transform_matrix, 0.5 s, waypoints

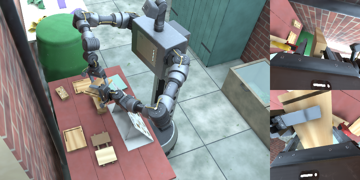R 480 -15 336, -12 24 -96, 41 -87 -26, 109. L 542 2 325, 41 -87 -26, 11 -24 96, 51. Base. Camera 962 1024 1576, -39 -53 -75, -83 56 4
right matrix: 0.905 0.410 -0.116 0.480 0.426 -0.873 0.238 -0.015 -0.003 -0.264 -0.964 0.336; gripper: 0.109
left matrix: 0.905 0.111 0.410 0.542 0.424 -0.239 -0.873 0.002 0.001 0.965 -0.263 0.325; gripper: 0.051
base: 0.000 0.000 0.000

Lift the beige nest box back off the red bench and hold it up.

right matrix: 0.905 0.410 -0.115 0.480 0.426 -0.873 0.238 -0.014 -0.002 -0.264 -0.964 0.337; gripper: 0.070
left matrix: 0.904 0.111 0.412 0.543 0.427 -0.238 -0.872 -0.001 0.002 0.965 -0.263 0.325; gripper: 0.011
